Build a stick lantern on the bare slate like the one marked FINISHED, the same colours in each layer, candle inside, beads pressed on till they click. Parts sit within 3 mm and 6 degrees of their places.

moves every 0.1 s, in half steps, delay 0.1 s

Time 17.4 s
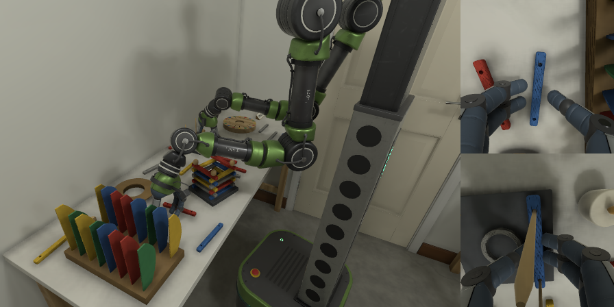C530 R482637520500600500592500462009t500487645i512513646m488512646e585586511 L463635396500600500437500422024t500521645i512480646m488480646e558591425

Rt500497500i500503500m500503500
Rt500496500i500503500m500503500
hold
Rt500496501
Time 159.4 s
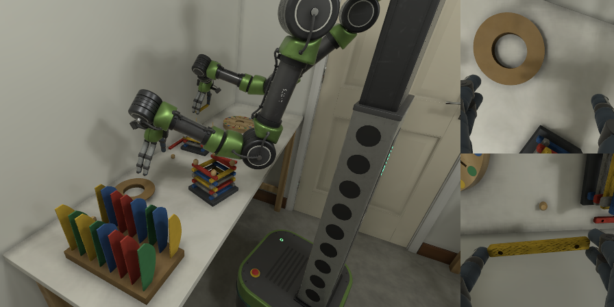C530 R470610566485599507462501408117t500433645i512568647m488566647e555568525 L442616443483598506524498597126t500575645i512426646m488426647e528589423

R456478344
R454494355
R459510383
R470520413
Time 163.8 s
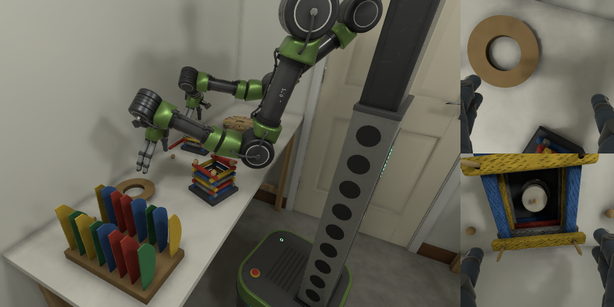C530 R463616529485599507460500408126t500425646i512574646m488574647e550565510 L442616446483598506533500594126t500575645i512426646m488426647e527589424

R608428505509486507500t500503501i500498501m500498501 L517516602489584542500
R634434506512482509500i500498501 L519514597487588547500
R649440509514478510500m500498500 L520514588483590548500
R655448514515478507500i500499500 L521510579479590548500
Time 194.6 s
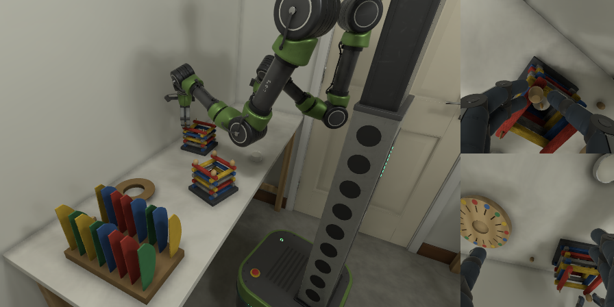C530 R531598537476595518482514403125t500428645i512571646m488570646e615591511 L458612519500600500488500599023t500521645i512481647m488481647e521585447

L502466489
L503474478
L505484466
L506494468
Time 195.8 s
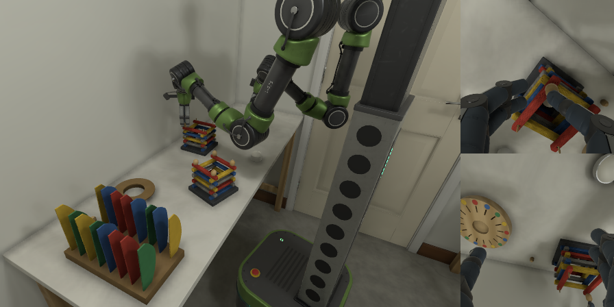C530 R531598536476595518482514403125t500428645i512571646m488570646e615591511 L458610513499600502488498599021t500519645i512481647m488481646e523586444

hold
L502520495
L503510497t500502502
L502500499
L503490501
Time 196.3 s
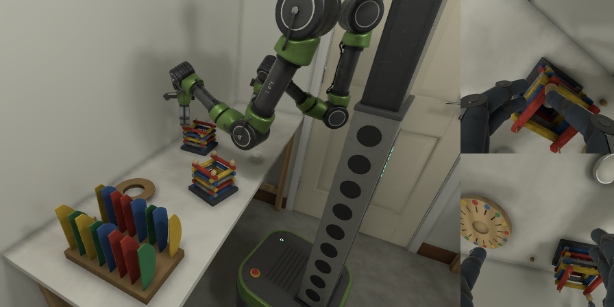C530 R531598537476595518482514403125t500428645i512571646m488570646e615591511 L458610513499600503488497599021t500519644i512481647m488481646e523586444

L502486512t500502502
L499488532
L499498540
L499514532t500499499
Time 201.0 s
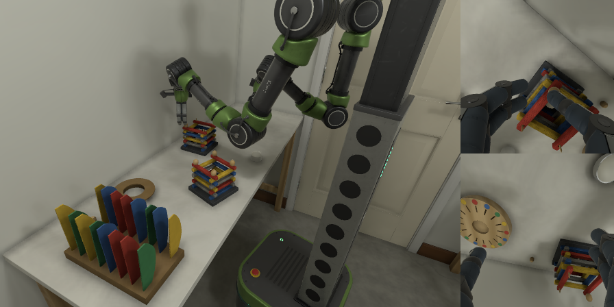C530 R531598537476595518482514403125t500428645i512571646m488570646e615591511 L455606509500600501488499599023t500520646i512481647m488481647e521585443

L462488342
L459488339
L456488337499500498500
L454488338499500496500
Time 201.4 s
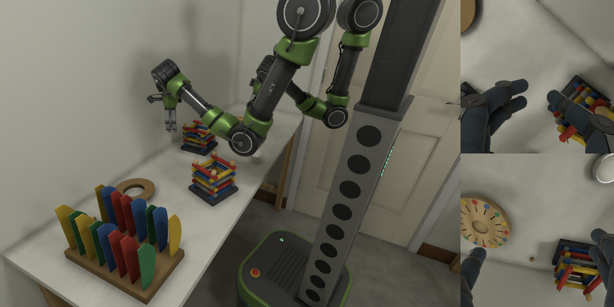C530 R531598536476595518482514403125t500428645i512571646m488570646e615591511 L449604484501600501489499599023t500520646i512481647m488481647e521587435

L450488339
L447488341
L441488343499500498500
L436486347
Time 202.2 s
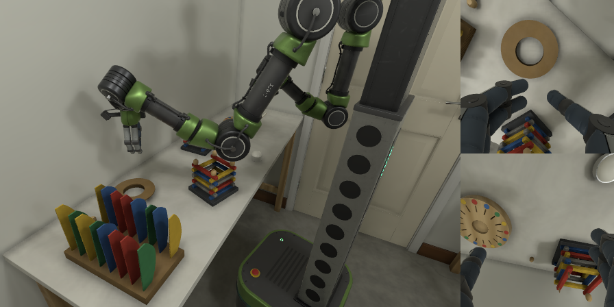C530 R531598536476595518482514403125t500428645i512571646m488570646e615591511 L429601435503600502489499599023t500520646i512481647m488481647e507582421

L410508362498500501500
L413526365498504494500
L423556376497506492500
L438588395497506492500
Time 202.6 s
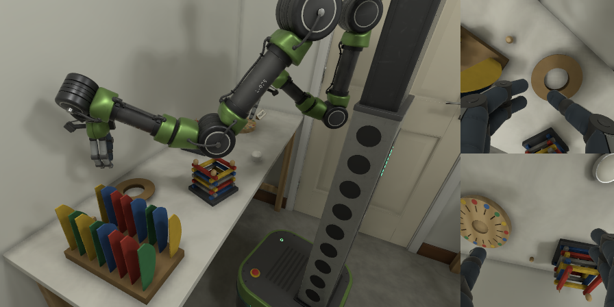C530 R531598536476595518482514403125t500428645i512571646m488570646e615591511 L414602413503600502488499599023t500520646i512481647m488481647e494574412

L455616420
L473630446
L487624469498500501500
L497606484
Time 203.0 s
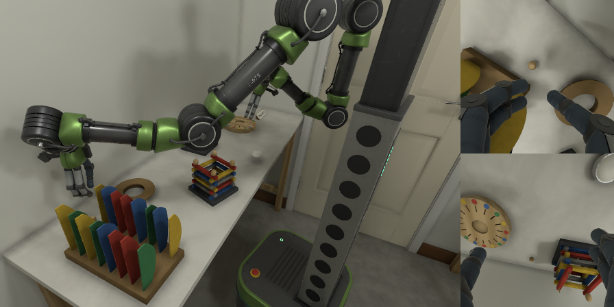C530 R531598536476595518482514403125t500428645i512571646m488570646e616591511 L405618398507600501490499600023t500520646i512481647m488481647e485565405

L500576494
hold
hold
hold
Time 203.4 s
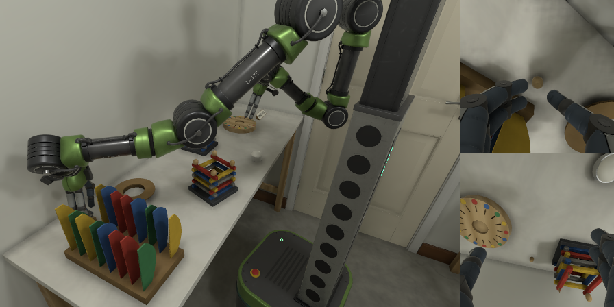C530 R531598536476595518482514403125t500428645i512571646m488570646e616591511 L404633396507600501490500600023t500520646i512481647m488481647e483563403

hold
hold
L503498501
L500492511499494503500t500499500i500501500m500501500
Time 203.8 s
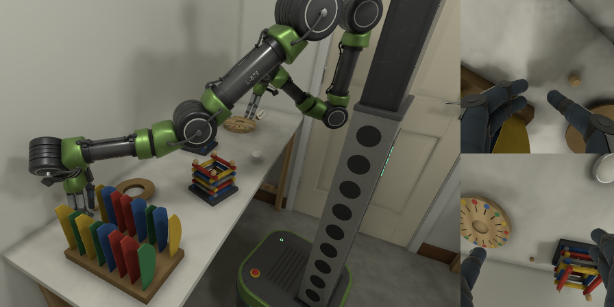C530 R531598536476595518482514403125t500428645i512571646m488570646e616591511 L404633396507600501490500600023t500520646i512481647m488481647e483563403

L497482527499482504500
L492474549499468509500t500502500i500498500m500498500
L486476569498458511500
L485492571498460511500
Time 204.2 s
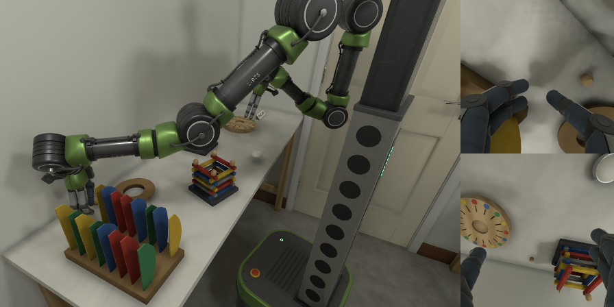C530 R531598536476595518482514403125t500428645i512571646m488570646e616591511 L403632399505600501482500598022t500520646i512481647m488481647e486566405

L487512560
L490522539499486504500
L495518521
hold
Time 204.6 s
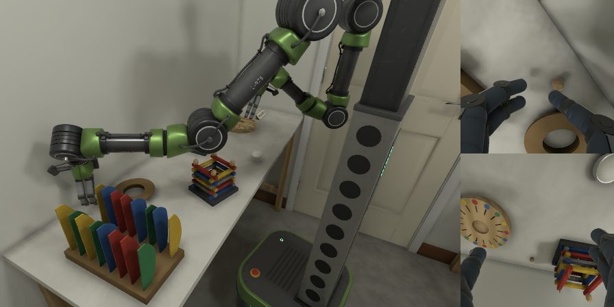C530 R531598537476595518482514403125t500428645i512571646m488570646e615591511 L400632409500600500466500594026t500522646i512479647m488479647e490571411

hold
hold
hold
hold
hold
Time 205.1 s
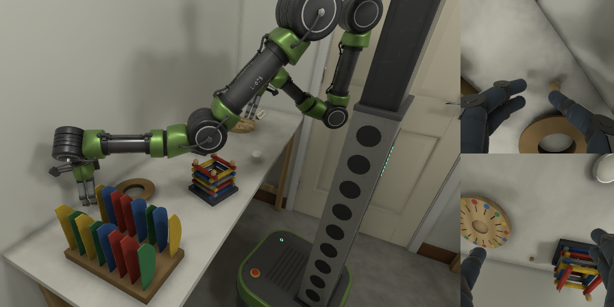C530 R531598536476595518482514403125t500428645i512571646m488570646e616591511 L400634410500600500465500594026t500522646i512479647m488479647e490571411

hold
L503496501
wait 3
L495492479500496500500t500499500i500501500m500502500
L483486451500494500500t500498500
L468480416502488499500
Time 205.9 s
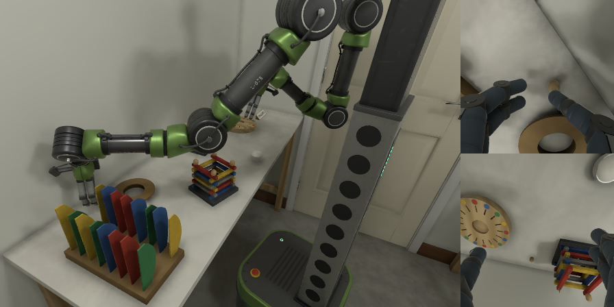C530 R531598536476595518482514403125t500428645i512571646m488570646e615591511 L400633409500600500465500594026t500522646i512479647m488479647e490571411

L459478387503482501500t500499500i500501500
L456476361503474501500
L457474346501470502500
L468472335499464504500
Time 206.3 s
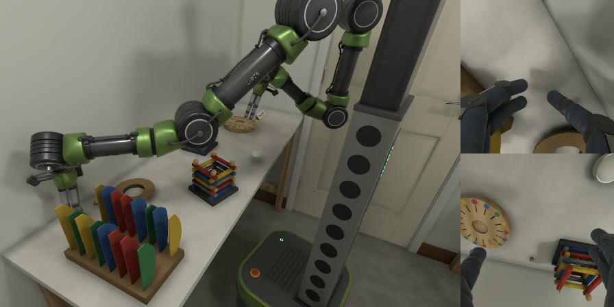C530 R531598536476595518482514403125t500428645i512571646m488570646e615591511 L393631394500600501457499590023t500521646i512480647m488481647e483562403

L481472331496460508500
L505470331496456508500
L529468335498454505500
L561470347504456499500
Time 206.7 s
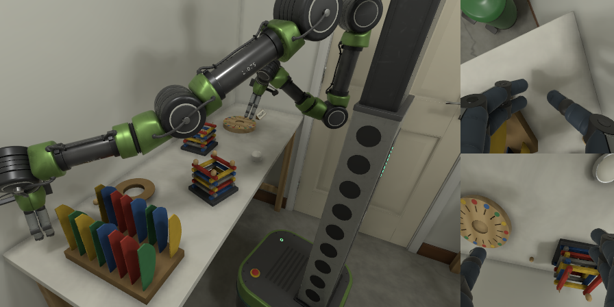C530 R531598536476595518482514403125t500428645i512571646m488570646e616591511 L389626364497600500437498577023t500521646i512480647m488481647e478549387

L589470361508458493500
L616476383509458490500
L636478404506458494500
L654484425504458494500
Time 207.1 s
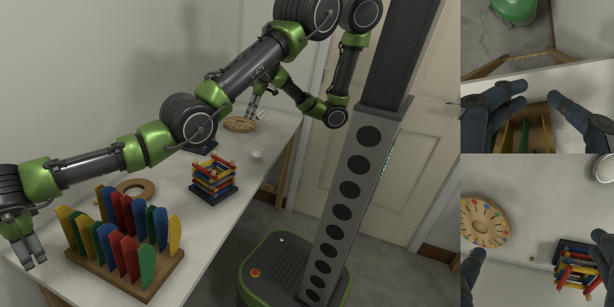C530 R531598536476595518482514403125t500428645i512571646m488570646e616591511 L400623344499600503422497562023t500521646i512480647m488481647e485553380

L663486439503458497500
L670492453503458497500
L673498461501460497500
L675506469501462496500
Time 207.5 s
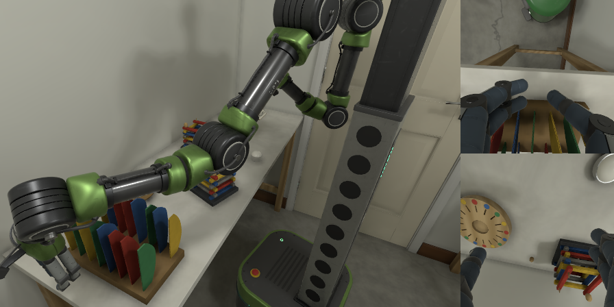C530 R531598536476595518482514403125t500428645i512571646m488570646e616591511 L425621333500600505410498543023t500521646i512480647m488481647e504569382

L673514474501466496500
L662530479503470497500
L647544485503476497500
L613556490501484497500
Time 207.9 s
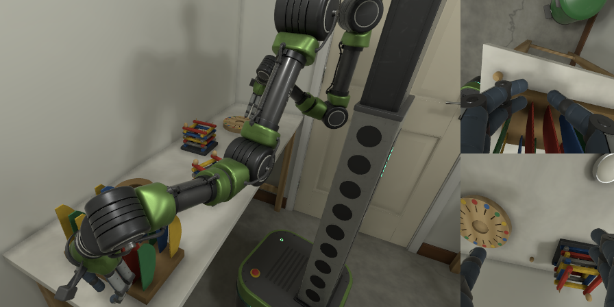C530 R531598536476595518482514403125t500428645i512571646m488570646e615591511 L452623328500600506403499524023t500521646i512480647m488481647e521580388

L575560495
L539546497499496498500
L519528500
hold
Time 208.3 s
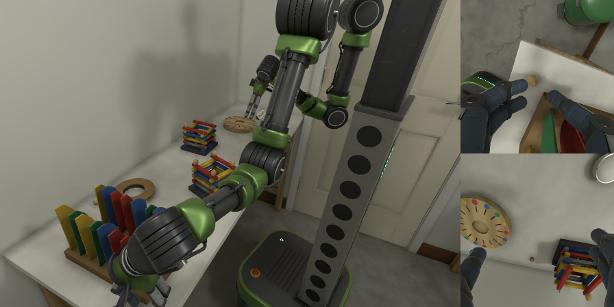C530 R531598536476595518482514403125t500428645i512571646m488570646e615591511 L466632327501600507401499517023t500521646i512480647m488481647e529584393

hold
hold
hold
L503508501
L503518503
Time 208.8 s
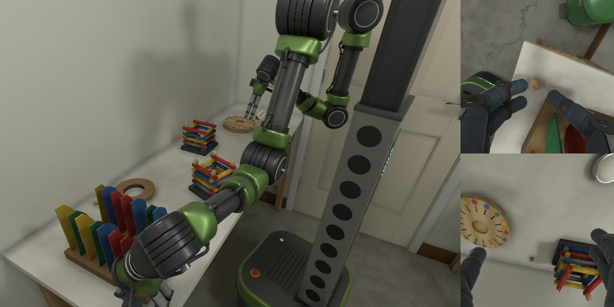C530 R531598536476595518482514403125t500428645i512571646m488570646e615591511 L467633327501600507401500517023t500521646i512480647m488481647e529584393

L501530504
L501536504
L501536502
L503530501t500495500i500505500m500505500
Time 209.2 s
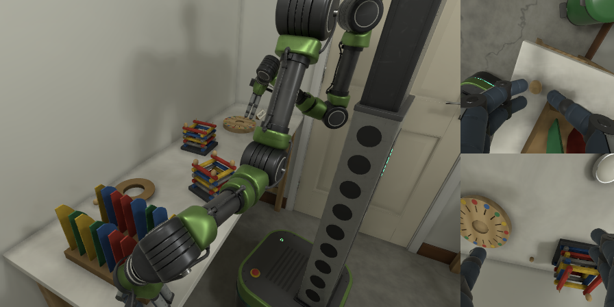C530 R531598536476595518482514403125t500428645i512571646m488570646e615591511 L467637327501600507401500517023t500521646i512480647m488481647e529585394

L503520501m500506500
Lt500494500i500506500m500506500
Lt500494500i500506500m500506500
Lt500494500i500506500m500506500
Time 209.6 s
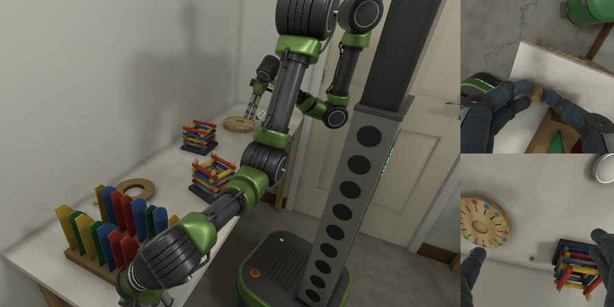C530 R531598536476595518482514403125t500428645i512571646m488570646e615591511 L467641327501600507401500517013t500516646i512485647m488486647e529585394

Lt500500499i500506500m500501500
Lt500496498i500502499m500504498
hold
L503496501
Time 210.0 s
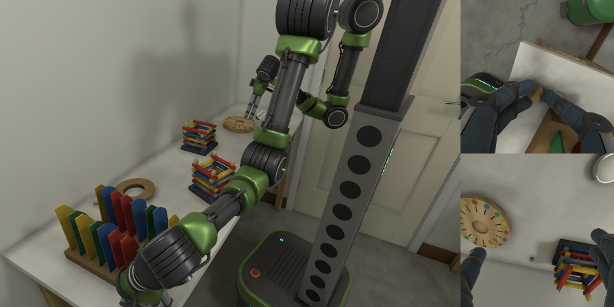C530 R531598536476595518482514403125t500428645i512571646m488570646e615591511 L467641327501600507401500517010t500515646i512489648m488487648e529585394

L503474501
L502444499i500502499
L502408499
L502378499
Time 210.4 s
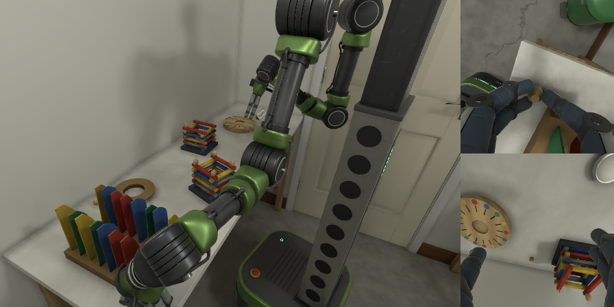C530 R531598536476595518482514403125t500428645i512571646m488570646e615591511 L467639327501600507401500517009t500514646i512488647m488487647e529585394

L505356502
L514348510502504499500
L532354531502508499500
L548370559500514500500
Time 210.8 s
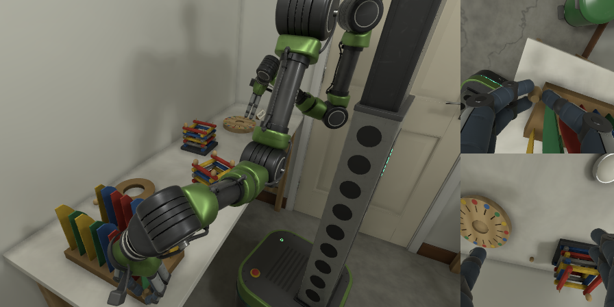C530 R531598536476595518482514403125t500428645i512571646m488570646e615591511 L467618328501600506401500517009t500514646i512488647m488487647e528584392

L556398595500518500500
L554422625500520500500
L543448648500522500500
L531466661501524502500
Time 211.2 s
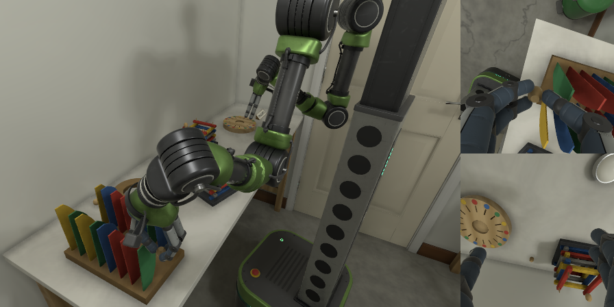C530 R531598536476595519482514403125t500428645i512571646m488570646e615591511 L475600340501600506403499525009t500514646i512488647m488487647e531586396

L520482667501524502500
L514490669501526504500
L511496670501528502500
L507500671502532499500
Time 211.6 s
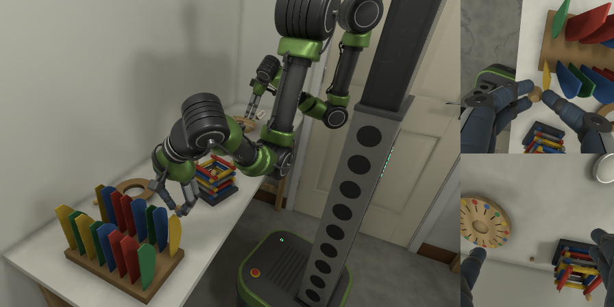C530 R531598536476595518482514403125t500428645i512571646m488570646e615591511 L478596365500600505407499537009t500514646i512488647m488487647e538590411

L505502672503534497500
L502506671503536497500
L502508671503536497500
L502510671501534497500
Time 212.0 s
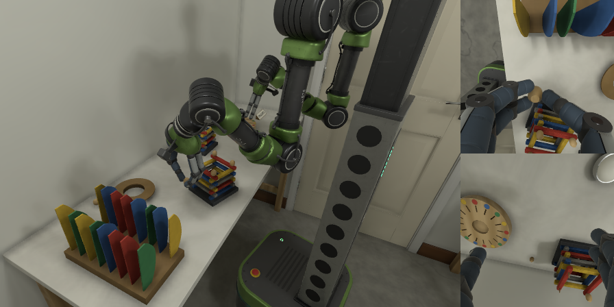C530 R531598536476595518482514403125t500428645i512571646m488570646e615591511 L479596392502600505415500553009t500514646i512488647m488487647e547591422

L502510671502534499500
L502510671503532501500
L504512670503532501500
L504512670503532501500
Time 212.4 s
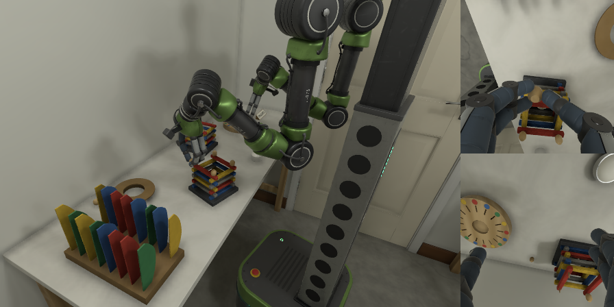C530 R531598536476595518482514403125t500428645i512571646m488570646e615591511 L479597418504600504427501568009t500514646i512488647m488487647e556591426

L504514670503532501500
L506516669502532499500
L507516671504530499500
L507516671504528499500
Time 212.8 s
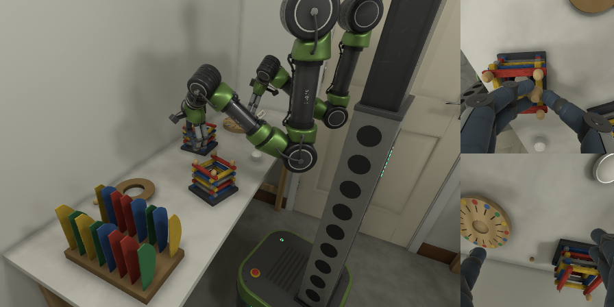C530 R531598536476595518482514403125t500428645i512571646m488570646e615591511 L479599448505600503441501581009t500514646i512488647m488487647e557591422

L509516673504526501500
L509518673503526501500
L511520672503524501500
L511520670502522499500
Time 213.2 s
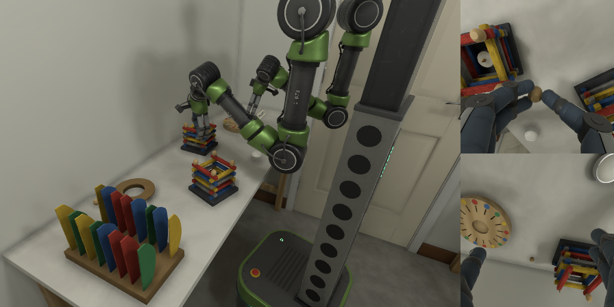C530 R531598536476595518482514403125t500428645i512571646m488570646e615591511 L480602471506600502452501588009t500514646i512488647m488487647e550591422

L510522662502518499500
L510524649502514499500
L509526624
L508524595503504501500
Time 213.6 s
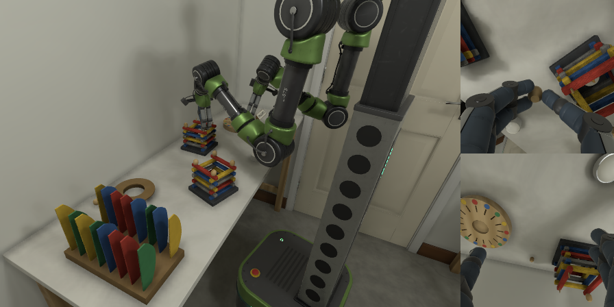C530 R531598537476595518482514403125t500428645i512571646m488570646e615591511 L481605497507600502461501592009t500514646i512488647m488487647e540591430

L506518559
hold
hold
hold
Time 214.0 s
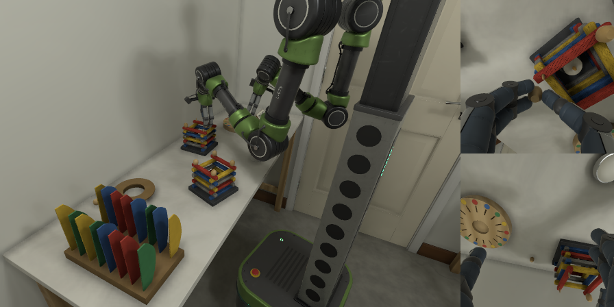C530 R531598537476595518482514403125t500428645i512571646m488570646e615591511 L482608509507600502463500593009t500514646i512488647m488487647e537590435

hold
L502500499
hold
L501500497
L501502497
hold
